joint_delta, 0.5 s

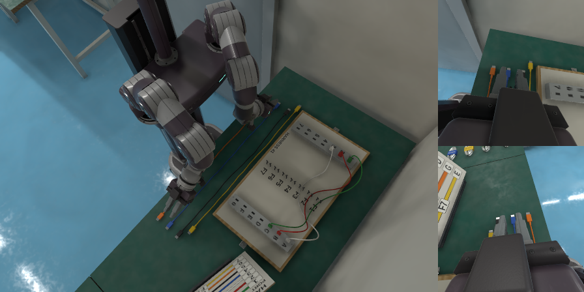R joints 9 55 35 111 67 -58 24, 284 -402 103, 0 -80 -61, -100 0 1, 22. L joints -35 58 28 107 117 -48 12, 285 211 105, 0 81 -59, 100 -1 -1, 22. Torso joints 823. Base. Camera 713 -429 1305, -35 26 -90, 75 66 -10

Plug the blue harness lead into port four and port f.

R525546502453480491495500 L524535517468457506531500 B500500500
